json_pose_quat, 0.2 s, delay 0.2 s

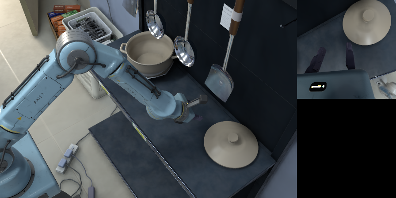R 706 -203 124, 71 -22 -67, -27 -96 2, 56. Camera 180 -674 1114, 34 51 -79, 82 -57 -1
{"arm": {"position": [0.706, -0.203, 0.124], "rotation": [0.067, 0.905, -0.119, 0.403], "gripper": 0.056}}

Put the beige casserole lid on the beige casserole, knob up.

{"arm": {"position": [0.734, -0.290, 0.110], "rotation": [0.099, 0.842, -0.154, 0.508]}}
